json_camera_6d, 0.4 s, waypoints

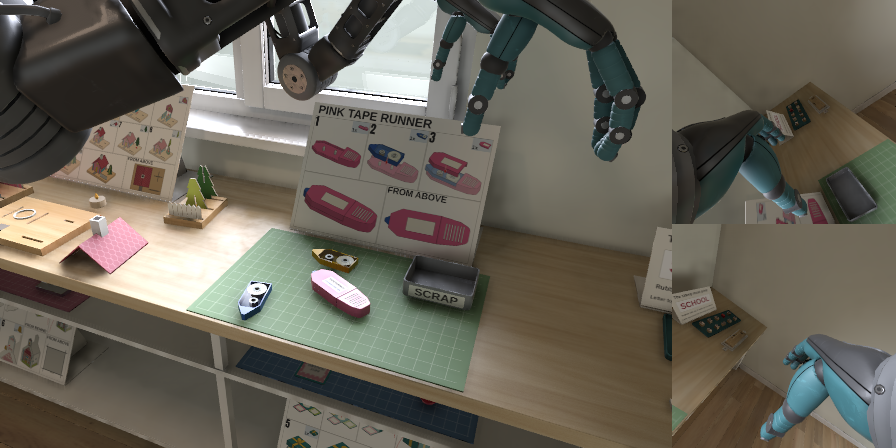R 170 -80 432, -2 87 48, 94 18 -29, 91, tips 15 -7 124, 21 99 126, 4 100 125, -12 100 122. L 219 -242 838, -2 87 48, -93 -19 31, 91, tips 15 7 124, 21 -99 126, 4 -100 125, -12 -101 122. Base. Camera 593, 2 -87 -48
{"right": {"position": [0.170, -0.080, 0.432], "rotation": [0.347, -0.448, 0.824, 0.938, 0.184, -0.295], "gripper": 0.091, "thumb": [0.015, -0.007, 0.124], "index": [0.021, 0.099, 0.126], "middle": [0.004, 0.100, 0.125], "ring": [-0.012, 0.100, 0.122]}, "left": {"position": [0.219, -0.242, 0.838], "rotation": [-0.366, 0.444, -0.818, -0.930, -0.193, 0.312], "gripper": 0.091, "thumb": [0.015, 0.007, 0.124], "index": [0.021, -0.099, 0.126], "middle": [0.004, -0.100, 0.125], "ring": [-0.012, -0.101, 0.122]}, "base": [0.000, 0.000, 0.000]}

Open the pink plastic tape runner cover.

{"right": {"position": [0.143, -0.060, 0.507], "rotation": [0.203, -0.485, 0.851, 0.979, 0.117, -0.166], "gripper": 0.065, "thumb": [0.015, 0.008, 0.125], "index": [0.021, 0.089, 0.126], "middle": [0.004, 0.090, 0.125], "ring": [-0.012, 0.089, 0.122]}, "left": {"position": [0.219, -0.242, 0.838], "rotation": [-0.370, 0.443, -0.816, -0.929, -0.195, 0.315], "gripper": 0.065, "thumb": [0.015, -0.008, 0.125], "index": [0.021, -0.089, 0.126], "middle": [0.004, -0.090, 0.125], "ring": [-0.013, -0.089, 0.122]}, "base": [0.000, 0.000, 0.000]}
